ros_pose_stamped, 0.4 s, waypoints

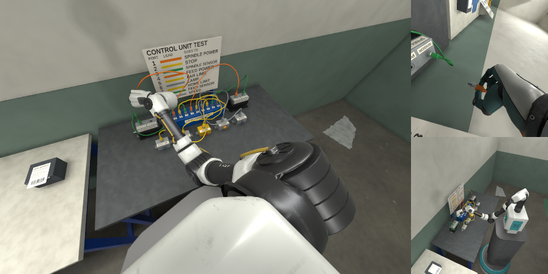R 699 -142 274, 92 -20 -34, 25 97 9, 3, tips 19 34 106, 19 59 107, 6 46 62, -10 43 56, -22 42 51. Base. Head -39 55. Camera 51 -45 730, 44 -36 -82, -63 -77 0
pose: {position: {x: 0.6992, y: -0.1421, z: 0.2744}, orientation: {x: 0.127, y: 0.810, z: -0.036, w: 0.572}}
gripper: {position: 0.0033}
thumb: {thumb_x: 0.0188, thumb_y: 0.0338, thumb_z: 0.1061}
index: {index_x: 0.0187, index_y: 0.0586, index_z: 0.1075}
middle: {middle_x: 0.0065, middle_y: 0.0455, middle_z: 0.0623}
ring: {ring_x: -0.0099, ring_y: 0.0431, ring_z: 0.0558}
little: {little_x: -0.0218, little_y: 0.0418, little_z: 0.0507}
base: {forward: 0.0000, left: 0.0000, turn_left: 0.000}
head: {pan: -0.686, tilt: 0.959}

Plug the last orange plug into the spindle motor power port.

pose: {position: {x: 0.6999, y: -0.1423, z: 0.2742}, orientation: {x: 0.127, y: 0.810, z: -0.037, w: 0.572}}
gripper: {position: 0.0000}
thumb: {thumb_x: 0.0196, thumb_y: 0.0439, thumb_z: 0.1015}
index: {index_x: 0.0204, index_y: 0.0486, index_z: 0.1020}
middle: {middle_x: 0.0065, middle_y: 0.0455, middle_z: 0.0624}
ring: {ring_x: -0.0101, ring_y: 0.0431, ring_z: 0.0558}
little: {little_x: -0.0214, little_y: 0.0419, little_z: 0.0508}
base: {forward: 0.0194, left: 0.0177, turn_left: -0.039}
